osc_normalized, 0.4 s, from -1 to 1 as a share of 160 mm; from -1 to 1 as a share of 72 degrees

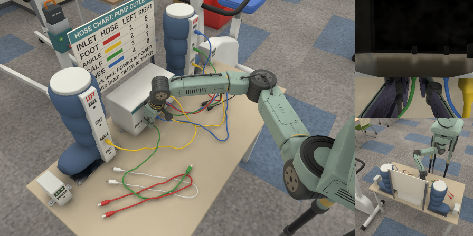R 846 -42 57, 28 0 -96, 1 -100 0, 13. Base. Camera 340 479 913, 37 -54 -76, -81 -58 2

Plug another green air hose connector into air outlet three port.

[-0.025, 0.001, -0.005, 0.000, 0.000, 0.000, 0.90, 0.000, 0.000, 0.000]
